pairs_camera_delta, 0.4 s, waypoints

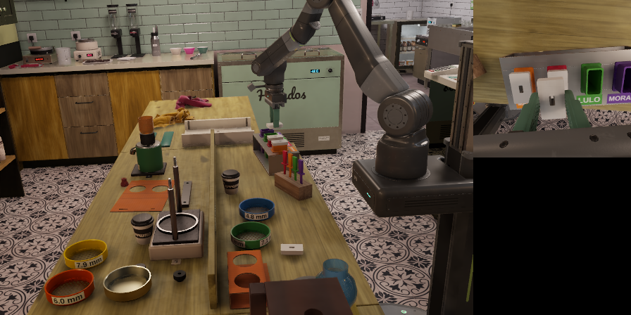R 145 -132 1771, 4 94 34, -20 -32 93, 33. Base. Camera 657, -4 -94 -34

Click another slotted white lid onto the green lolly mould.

position x=-9 y=-12 z=+72 rotation rx=+0.1 ry=+1.1 rz=+0.3 grip=-10 | base forward=+0 left=+0 turn_left=+0.0
